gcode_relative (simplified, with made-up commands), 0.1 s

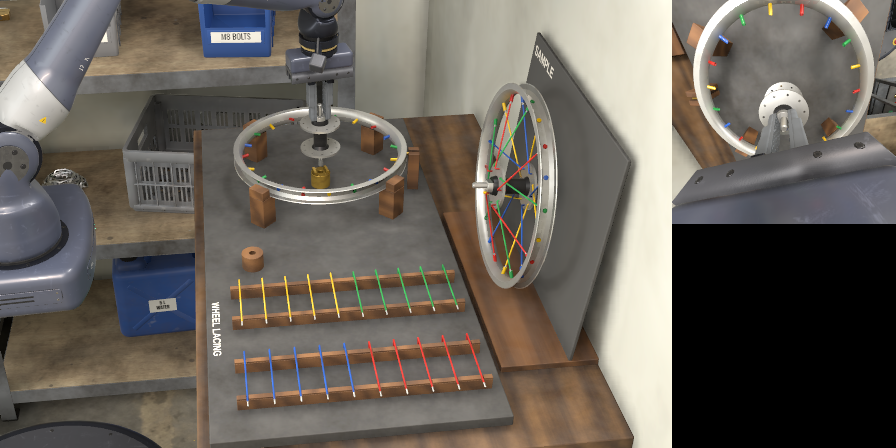R 590 188 173, 0 1 -100, -99 -10 0, 15. Base. Camera 334 -1432 1036, 14 82 -56, 98 -17 0

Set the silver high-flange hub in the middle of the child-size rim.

G91 G1 X0.0 Y-0.5 Z-1.3 A0.0 B0.0 C-0.3 S0.0
